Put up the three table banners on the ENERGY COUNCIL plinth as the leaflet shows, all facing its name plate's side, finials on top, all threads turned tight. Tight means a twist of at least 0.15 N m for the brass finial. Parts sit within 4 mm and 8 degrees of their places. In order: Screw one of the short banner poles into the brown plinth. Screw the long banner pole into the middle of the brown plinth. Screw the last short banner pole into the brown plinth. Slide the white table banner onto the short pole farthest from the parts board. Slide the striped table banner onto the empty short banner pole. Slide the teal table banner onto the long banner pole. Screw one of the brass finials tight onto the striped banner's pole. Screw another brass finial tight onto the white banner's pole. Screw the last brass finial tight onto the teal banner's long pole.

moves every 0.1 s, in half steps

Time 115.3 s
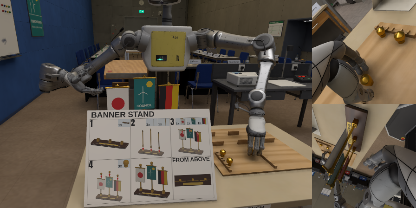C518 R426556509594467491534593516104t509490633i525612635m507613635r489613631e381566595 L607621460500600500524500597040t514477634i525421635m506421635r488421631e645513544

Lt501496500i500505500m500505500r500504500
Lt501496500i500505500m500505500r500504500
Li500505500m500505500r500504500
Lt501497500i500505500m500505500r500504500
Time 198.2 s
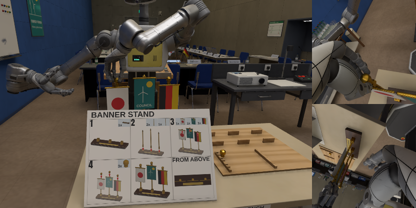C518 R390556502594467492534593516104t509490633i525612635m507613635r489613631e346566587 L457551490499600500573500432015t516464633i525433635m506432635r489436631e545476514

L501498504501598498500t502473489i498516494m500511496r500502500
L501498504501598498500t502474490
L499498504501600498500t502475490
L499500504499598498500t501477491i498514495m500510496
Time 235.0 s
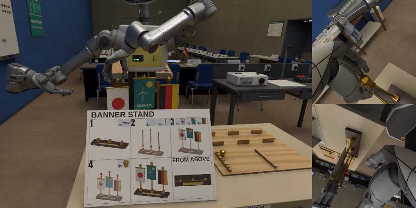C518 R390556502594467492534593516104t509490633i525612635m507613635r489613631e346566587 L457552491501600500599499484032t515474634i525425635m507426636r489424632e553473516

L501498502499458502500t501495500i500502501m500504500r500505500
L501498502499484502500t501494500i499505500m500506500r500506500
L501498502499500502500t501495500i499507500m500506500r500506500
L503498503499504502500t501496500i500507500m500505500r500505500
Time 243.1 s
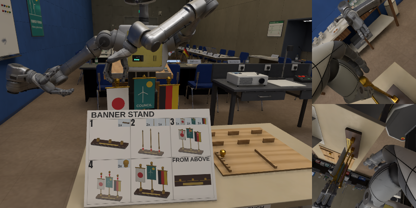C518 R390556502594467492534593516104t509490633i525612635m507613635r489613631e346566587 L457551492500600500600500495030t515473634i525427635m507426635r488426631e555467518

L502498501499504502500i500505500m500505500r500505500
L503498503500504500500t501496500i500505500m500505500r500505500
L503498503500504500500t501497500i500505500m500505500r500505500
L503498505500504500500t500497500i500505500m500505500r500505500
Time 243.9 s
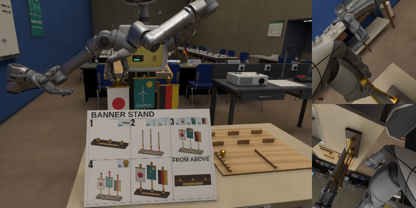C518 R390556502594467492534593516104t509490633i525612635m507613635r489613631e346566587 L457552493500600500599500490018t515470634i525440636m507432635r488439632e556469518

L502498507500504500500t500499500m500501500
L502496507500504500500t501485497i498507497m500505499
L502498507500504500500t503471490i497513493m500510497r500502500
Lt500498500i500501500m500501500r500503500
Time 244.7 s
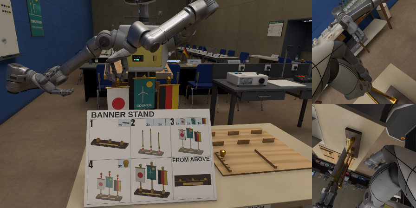C518 R390556502594467492534593516104t509490633i525612635m507613635r489613631e346566587 L457552494500600500599500486003t517462633i523452632m506433635r489443631e556469517

L501498502499518502500t501479492i499508497m500511496
L502498501500534500500t501479492
L504498499500556500500t501477491i497508496m500512495
L506498500500574500500t502474489i496510495m499513495r501506497
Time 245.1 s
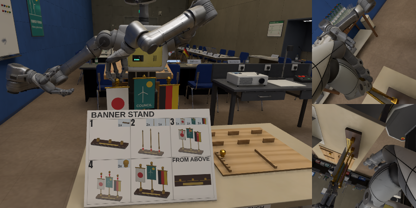C518 R390556502594467492534593516104t509490633i525612635m507613635r489613631e346566587 L457551493500600500590500457002t517462633i524453633m507433635r488443631e554476515

L506498500500582500500t502470487i496512494m499514494r501507497
L506498500500584500500t502469486
L507498498500584500500t502467486i495513493m500516494
L505498497501582498500t502467485i495515491m500517493
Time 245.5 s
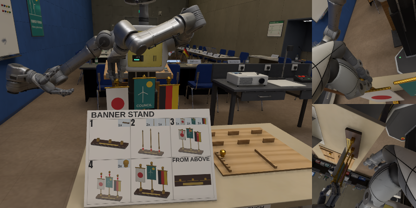C518 R390556502594467492534593516104t509490633i525612635m507613635r489613631e346566587 L459551492499600501549501413002t517461633i523453633m507433636r488443632e542485512

L502498499499568498500t502468485r501508496
L502498501499548498500t502467485
L503498503499526498500t502467485i495514492
Lt502467485
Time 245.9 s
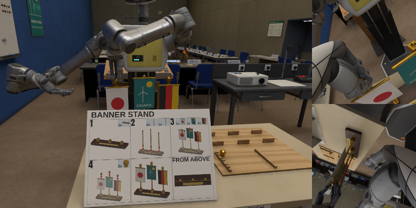C518 R390556502594467492534593516104t509490633i525612635m507613635r489613631e346566587 L459551492500600501521500402001t517462633i524454633m508434636r489442632e530487512

L503498503t502467485
Lt502467485
L501498502500502500500t502467485
L501498502500516500500t502467485
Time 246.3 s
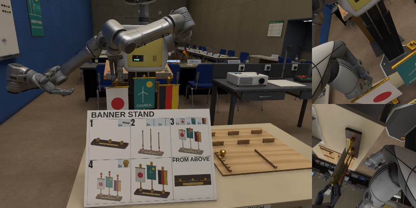C518 R390556502594467492534593516104t509490633i525612635m507613635r489613631e346566587 L459551492501600501520500402001t517462633i524454633m508434636r489442632e529487512

L503498503499532502500t502467485
L502498501499552502500t502467485
L503498497500566500500t502467485
L501498498498560499500t502467485m498517492
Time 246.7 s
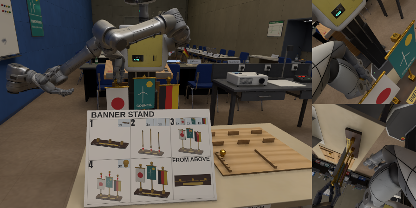C518 R390556502594467492534593516104t509490633i525612635m507613635r489613631e346566587 L459551490500600501481501402001t517462633i524454633m508434636r489442632e520489513

L500498500498544499500t502467485
L501498502500524500500t502468485
Lt502468485
Lt502468485m499518492
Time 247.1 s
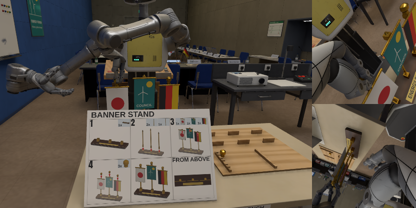C518 R390556502594467492534593516104t509490633i525612635m507613635r489613631e346566587 L459551490500600501467501406001t517461633i524454633m507434636r489442632e515489515

Lt502468485
Lt501475490i496511494m499513494r500506497
L504500501500502500500t500491497i499504498m499505498r500502499
L505502497500504500500t500501500i500499500m499500500r500499500
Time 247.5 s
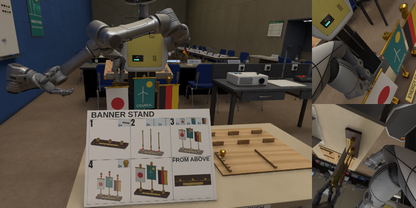C518 R390556502594467492534593516104t509490633i525612635m507613635r489613631e346566587 L459551490501600501466501406003t516462633i525453633m507433636r488442632e514489515

L502502499m500499500
L501502502498504499500i500499500m500499500r500499500
L501500502498504499500t500501500i500499500r500499500
L501500502500500500500t500502500i500497500m500498500r501496500
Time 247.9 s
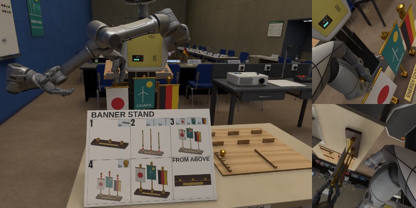C518 R390556502594467492534593516104t509490633i525612635m507613635r489613631e346566587 L459552489501600500464500407007t516464634i524451633m507431637r488441632e513489515

L503500505500482500500t499507500i502490502m500494499r501490500
L502500509500458500500t498511500i501484502m499491498r501483500e527502493
L501498511499428502500t498511500i501481502m499491499r500488499
L499496512499406502500t499505501i500484501m499497500r499493499
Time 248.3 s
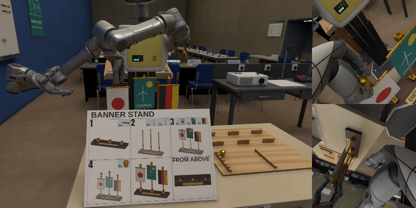C518 R390556502594467492534593516104t509490633i525612635m507613635r489613631e346566587 L458552490501600500502500400032t514475634i526433635m506421635r489425631e520488513

L499496510499396502500t500499500i499490500m500501500
L499498510499394502500m500504500
L499496510501394502500t500498500
L499496510501394504500r500501500e599466508
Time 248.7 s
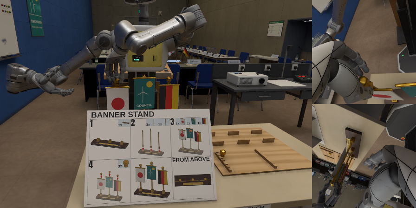C518 R390556502594467492534593516104t509490633i525612635m507613635r489613631e346566587 L458552492502600500571499429032t515473634i525426635m506425635r488424631e542484512

L498496508499396504500e582448518
L498496508499398504500e560440523
L498496506499414504500
L498496506499438504500
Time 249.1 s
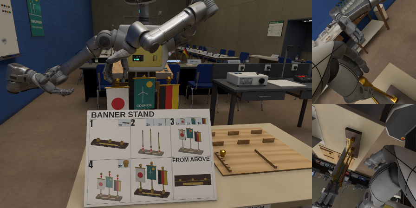C518 R390556502594467492534593516104t509490633i525612635m507613635r489613631e346566587 L457552493501600500598499483031t515473634i525426635m506425635r488425631e555471517

L499496504499468502500
L501496502499488502500
hold
hold
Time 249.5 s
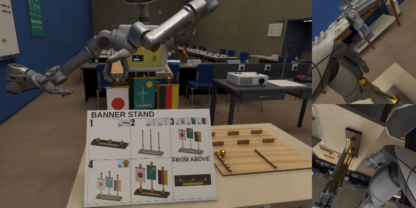C518 R390556502594467492534593516104t509490633i525612635m507613635r489613631e346566587 L457552493500600500600500498031t515473634i525426635m506425635r488425631e555467518

hold
hold
L502498501500502500500
L502498499500504500500t500499500m500501500
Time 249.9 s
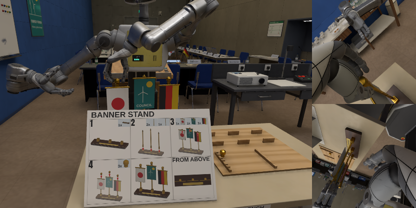C518 R390556502594467492534593516104t509490633i525612635m507613635r489613631e346566587 L457552493500600500600500497031t515473634i525426635m506425635r488425631e556467518

L502498499500504500500t501495500i500504500m500505500r500504501
L502498501500504500500
L503498503500504500500t501496500i500504500m500505500r500505500
L503498503500504500500t501496500i500504500m500505500r500506500
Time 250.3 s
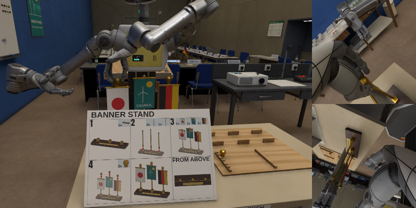C518 R390556502594467492534593516104t509490633i525612635m507613635r489613631e346566587 L457552492500600500600500494022t515468634i525430635m506430635r488430631e556469518

L503498505500504500500i500504500m500505500r500506500
L500498506500504500500t500501500i500504500m500499500r500505500
L502498507498506499500i500504501m500499500r500506500
Li500504501r500506500
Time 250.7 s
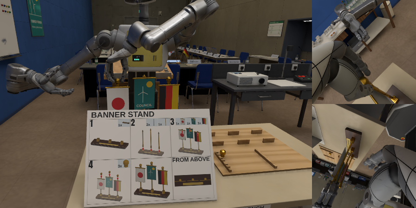C518 R390556502594467492534593516104t509490633i525612635m507613635r489613631e346566587 L457552493500600500599500490020t515469634i525435636m506430636r488438632e556469518

L502498507500504500500i500505500r500506500
L502498507500504500500i500507499r500506500
L502498507500504500500i500507499
L502498507500504500500i500506500
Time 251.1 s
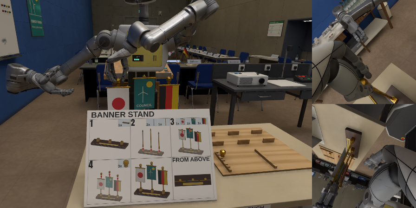C518 R390556502594467492534593516104t509490633i525612635m507613635r489613631e346566587 L457552494500600500599500487016t515470634i525443635m506430636r488444632e556470517

Lt501491498i499503499m500503499r500498499
Lt502480494i498507496m500506498
Lt502482495
Lt501484495i499505497m500508497r500501499
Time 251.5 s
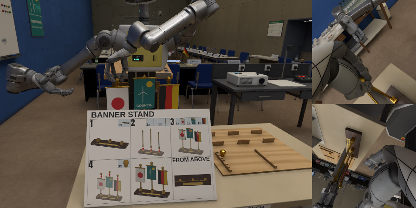C518 R390556502594467492534593516104t509490633i525612635m507613635r489613631e346566587 L457552494500600500599500486006t517462633i523449632m506430636r488440631e556470517

L501498502500502500500t501481493i499505497m500511495r501504499
L503498503500516500500t501482493i499505498
L506498502500534500500t501481493i499507497m499513495r500504499
L506498500500554500500t501481493r500504499
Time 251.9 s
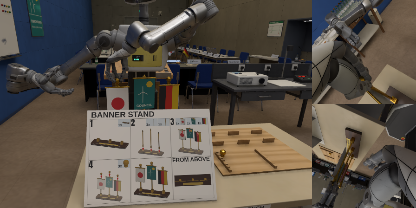C518 R390556502594467492534593516104t509490633i525612635m507613635r489613631e346566587 L458552494500600500595500470004t517461633i523450632m506431635r488442631e556473516

L507498498500572500500t501478491i499508496m499513495
L507498498500582500500t501475489i498510495m500514494
L507498498500584500500t502472487i497512494m500516494
L504498499501584498500t501473488i496511495
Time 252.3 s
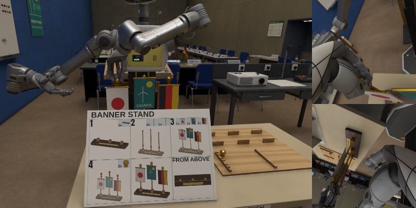C518 R390556502594467492534593516104t509490633i525612635m507613635r489613631e346566587 L459552492499600500563500423002t517459632i525451632m506431636r488443631e547483512

L504498499501582498500t501474488
L502498499501570498500t501474488m500516493
L502498501501552498500t501475488i495509494
L501498502499530498500t503470485i494511494m500516494r501501500
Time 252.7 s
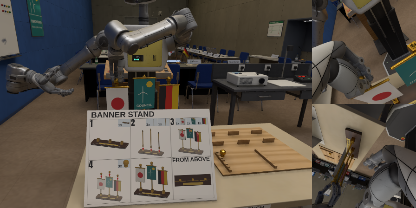C518 R390556502594467492534593516104t509490633i525612635m507613635r489613631e346566587 L459552491499600501524501403000t518457632i527451632m505430636r488445631e532488512

L501496504499514498500t503471486
Lt503471486i495514494m500517494
Lt503472486i496517492
L503498505498504499500t503472486m500518493
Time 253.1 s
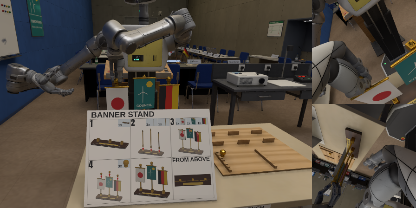C518 R390556502594467492534593516104t509490633i525612635m507613635r489613631e346566587 L459552491500600501522501402001t518456632i524448634m505430637r487445631e530488512

L503498503498516499500t503472486
L504498501498532499500t503472486
L502498499498552499500t503472486i496517491
L501498498499566498500t502473486
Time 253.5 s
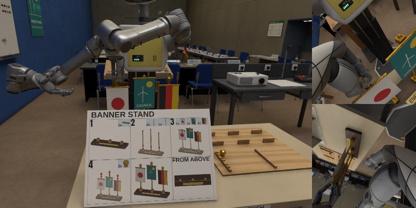C518 R390556502594467492534593516104t509490633i525612635m507613635r489613631e346566587 L460552490499600501501501400000t518455632i524448634m505430637r487446631e524489512

L500498500499562498500t502473487m501519493
L499496502499548498500t502474487
L501496504499528498500t503473486i495519491r502500501
L503496505t503474486i494521490
